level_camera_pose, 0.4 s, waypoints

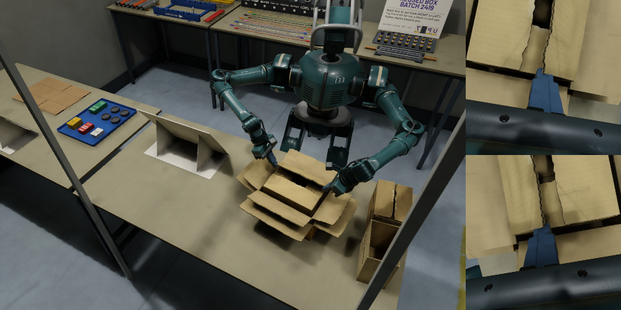R 137 980 965, 46 85 -24, -58 10 -81, 0. L 325 982 825, -37 85 38, 60 -9 80, 0. Base. Camera 1170, -3 69 72, 100 4 0
R534745491546585476442510419000 L581746456463585538560491580000 B500500500

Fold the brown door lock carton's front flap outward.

R539738496553583484443521421000 L585739462468583546559479578000
